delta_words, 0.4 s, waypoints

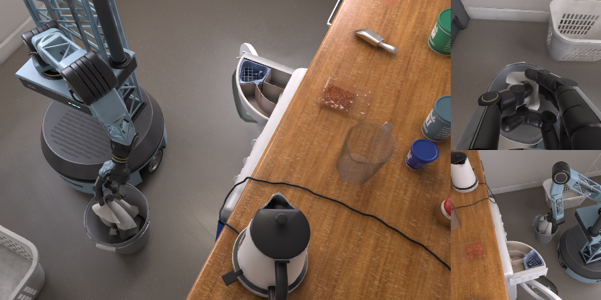R -466 1480 633, -33 73 -60, -88 -1 47, 1, tips 0 2 166, 30 6 175, 0 26 175, -30 -25 119. Camera 1884, 0 86 51, 100 -1 0

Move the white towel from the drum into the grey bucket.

R down 108 tipaway 6 ccw 7 tipright 3 close 1t500508494i500500500m500484494r500500500
